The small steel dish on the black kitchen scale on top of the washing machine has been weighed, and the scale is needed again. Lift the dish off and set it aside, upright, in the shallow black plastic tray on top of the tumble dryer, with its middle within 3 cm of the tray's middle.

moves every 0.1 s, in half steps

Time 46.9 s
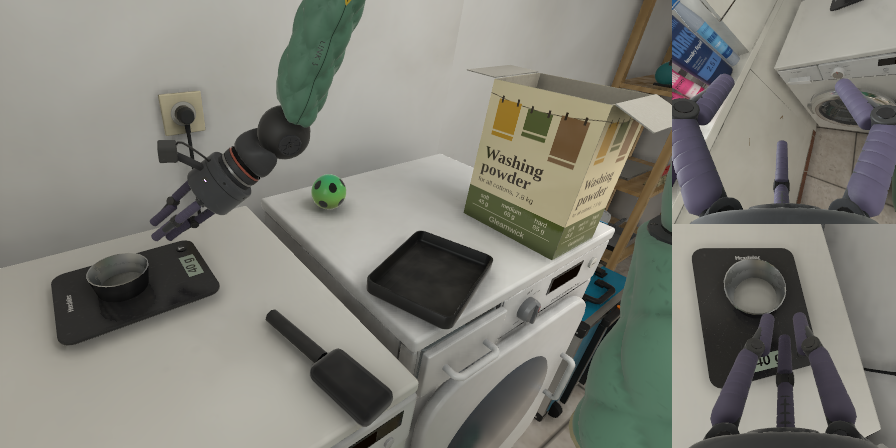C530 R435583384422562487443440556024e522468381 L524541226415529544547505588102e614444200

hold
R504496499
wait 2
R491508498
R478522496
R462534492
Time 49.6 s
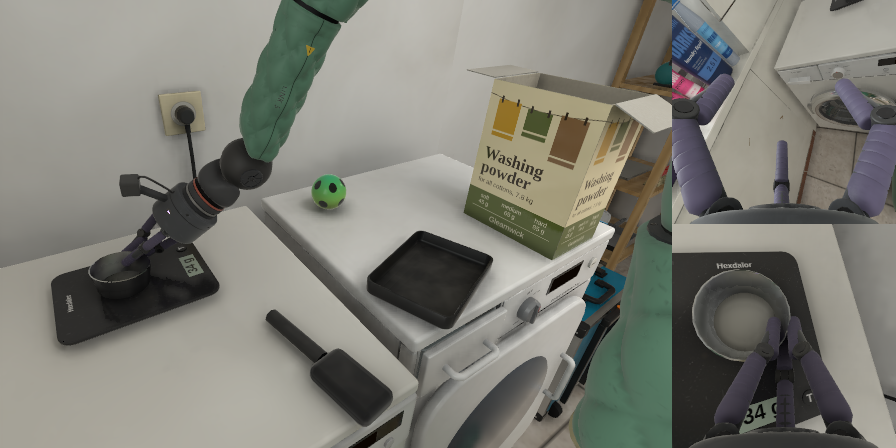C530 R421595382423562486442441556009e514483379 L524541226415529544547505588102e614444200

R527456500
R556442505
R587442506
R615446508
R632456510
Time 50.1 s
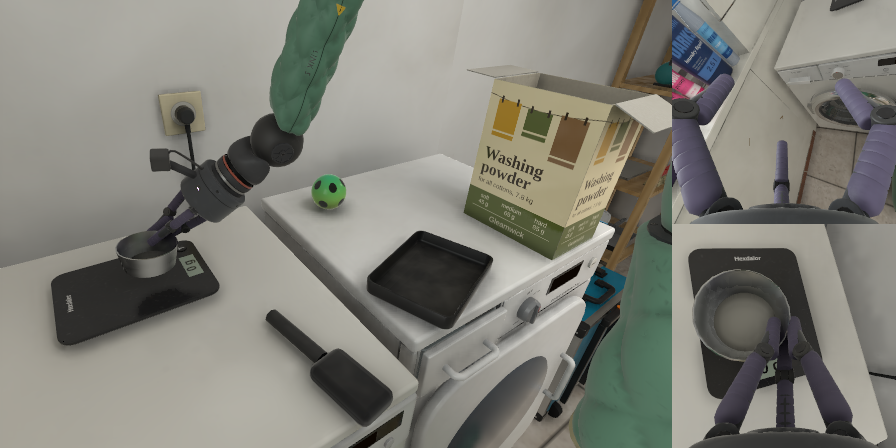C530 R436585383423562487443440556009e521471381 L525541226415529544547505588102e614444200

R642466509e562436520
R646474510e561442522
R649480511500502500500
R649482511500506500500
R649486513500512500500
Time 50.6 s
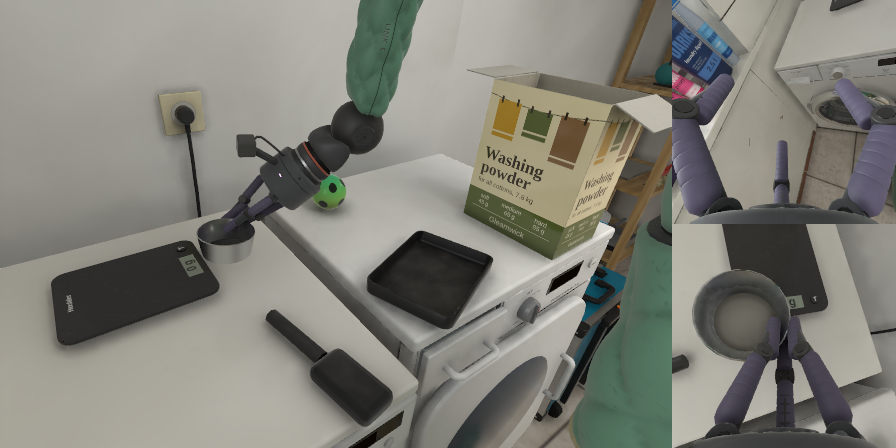C530 R465580385422562488444440557009e534459384 L524541226415529544547505588102e614444200

R651488512499516498500
R651492512501520498500
R651494512501522498500
R649498513502524499500
R649500513502526499500
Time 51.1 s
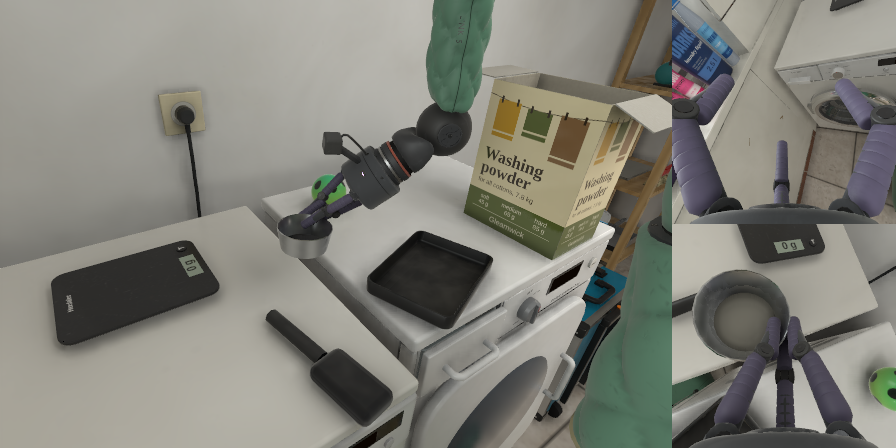C530 R492579388422563498451440563009e547454386 L525541226415529544547505588102e614444200

R649502513501528498500
R652504514501528498500
R651508512501526498500
R649512513502524499500
R643514513502522499500
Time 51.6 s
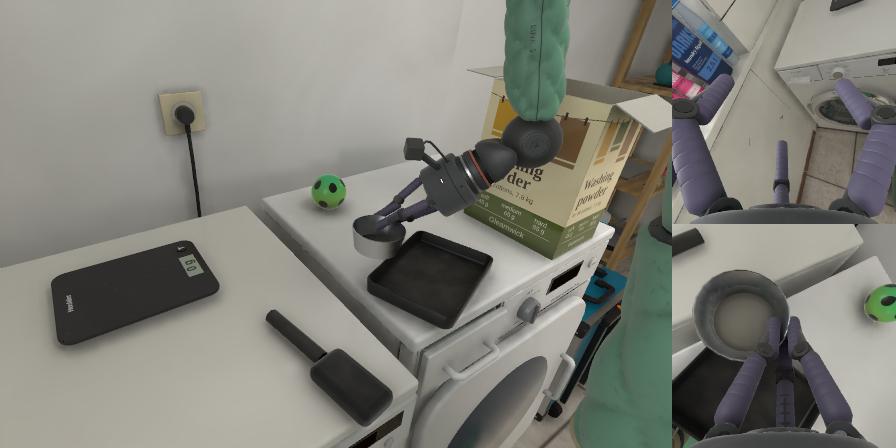C530 R525581391424563515464440571009e559456391 L525541226415529544547505588102e613444200

R632520512502520499500
R617524510499516498500
R596530508499512498500
R569532507e550544536
R542530502
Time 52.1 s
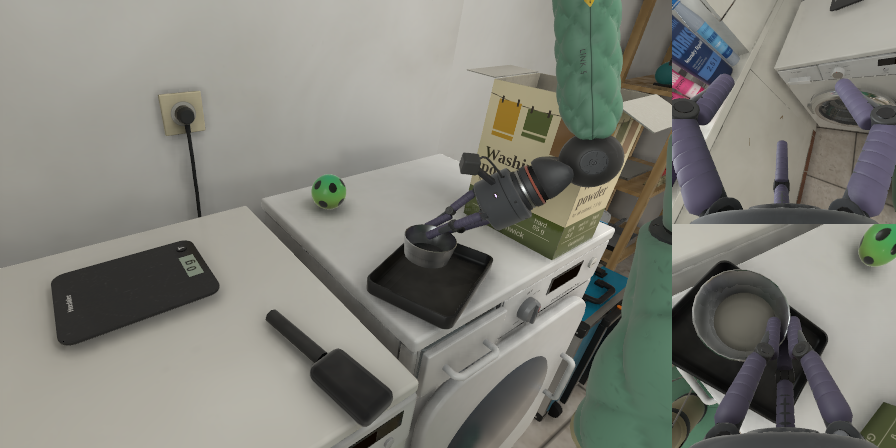C530 R545587392426564522470440574009e574463398 L525541226415529544547505588102e613444200

R521520502500502500500
R511508501
hold
hold
hold
R502512501
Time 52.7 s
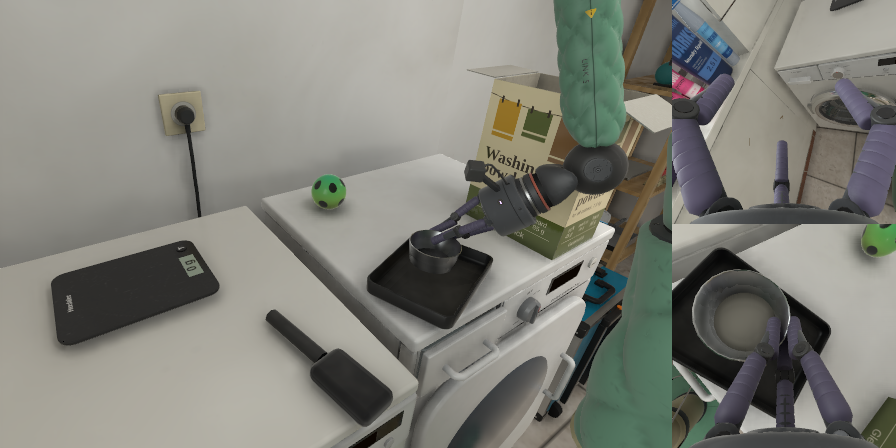C530 R547589393426564522470440574009e576467400 L525541226415529544547505588102e613444200

R502528501
R502538501
R502540501
R502536499
R502530499
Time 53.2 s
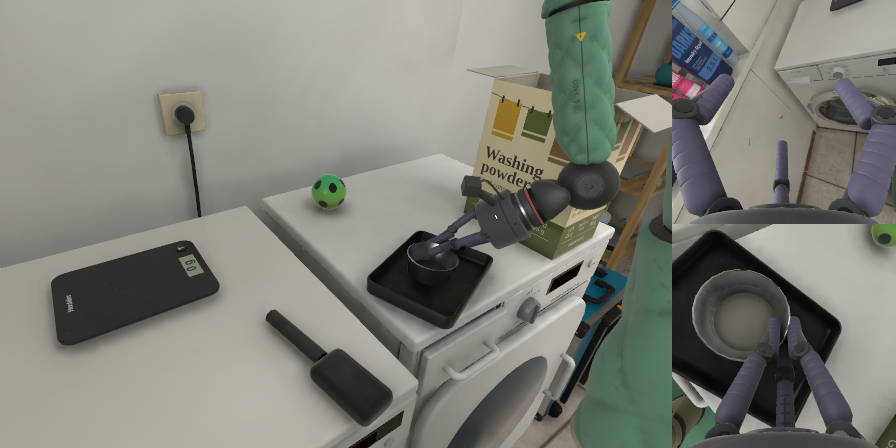C530 R547596393426564522470440574009e576475403 L525541226415529544547505588102e613444200

R502520499
R502512499
R502506499
hold
hold
hold
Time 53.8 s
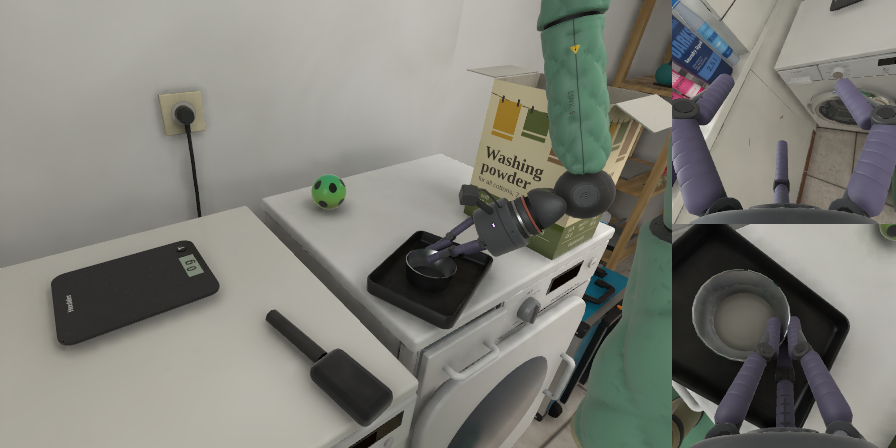C530 R547599393426564522470440574009e576478403 L525541226415529544547505588102e613444200

R502500499500500500510
R502498499
hold
R502496499
R502486501
R504470505
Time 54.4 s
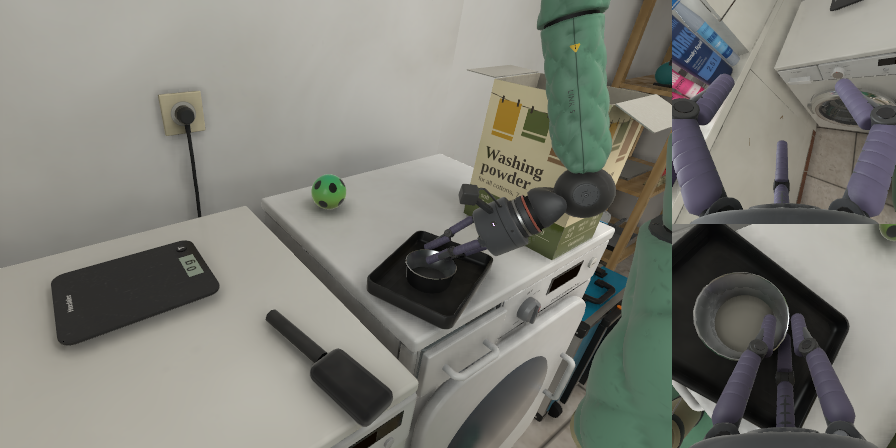C530 R547598393426564522470440574019e576477403 L525541226415529544547505588102e613444200

R505450509
R506432513500500500507
R506412515
R507398517500500500540
R506394515501500502540
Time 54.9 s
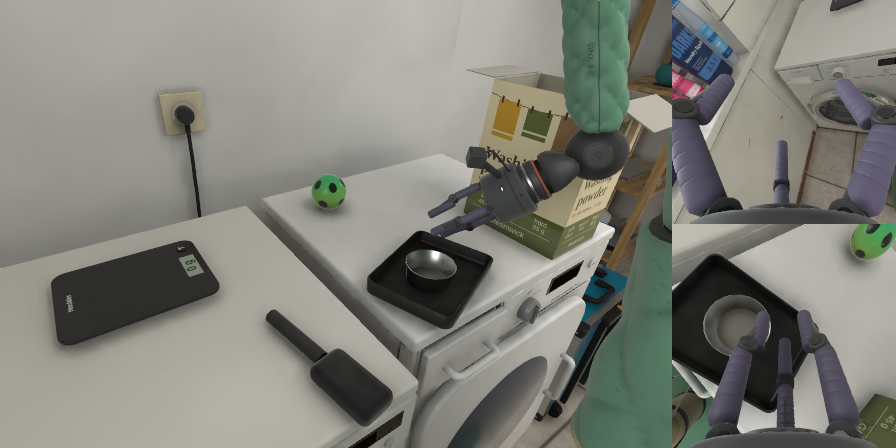C530 R548583396427564522470440574041e576462399 L525541226415529544547505588102e613444200

R506402513501500502540
R505420509501498502540
R504440507500498500532
R503464503
hold
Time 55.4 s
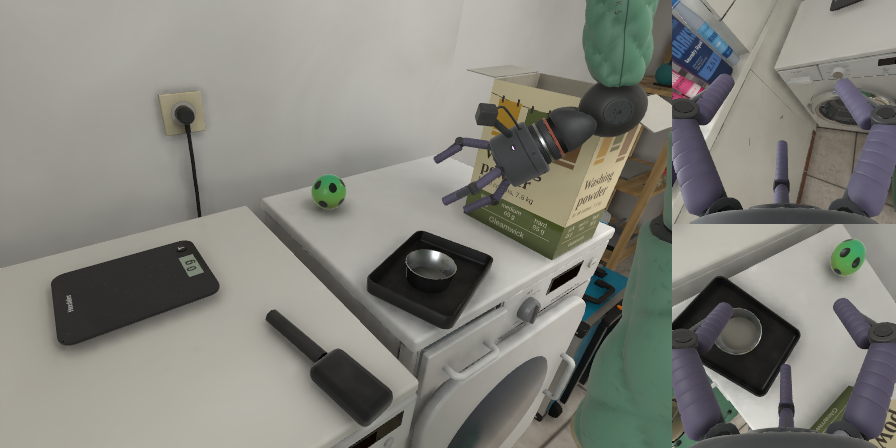C530 R548569397426564522470440574101e576445390 L525541226415529544547505588102e613444200

hold
hold
hold
hold
hold
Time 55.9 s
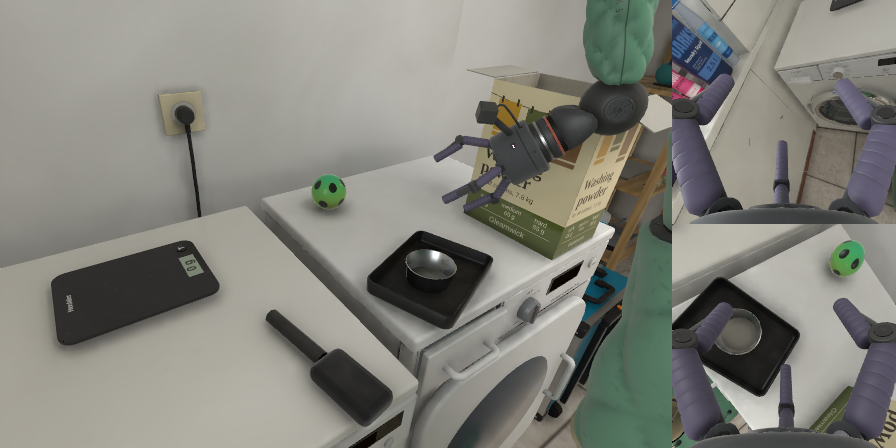C530 R548569397426564522470440574101e576445390 L525541226415529544547505588102e613444200

hold
hold
hold
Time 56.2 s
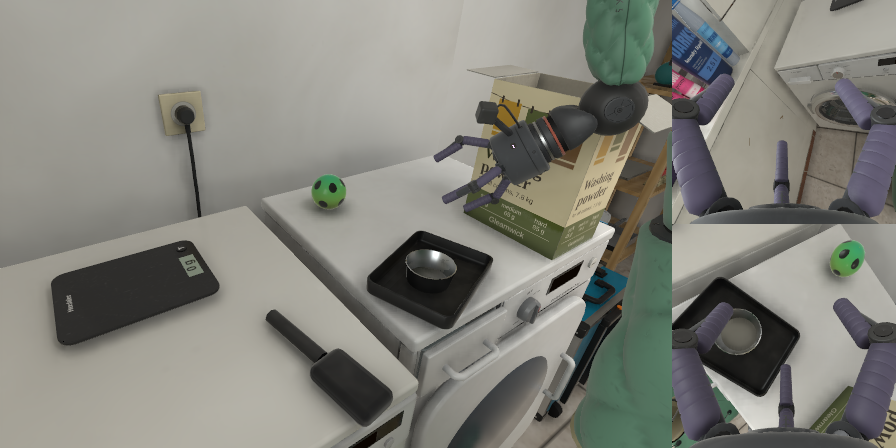C530 R548569397426564522470440574101e576445390 L525541226415529544547505588102e613444200

hold
hold
hold
hold
hold
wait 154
done
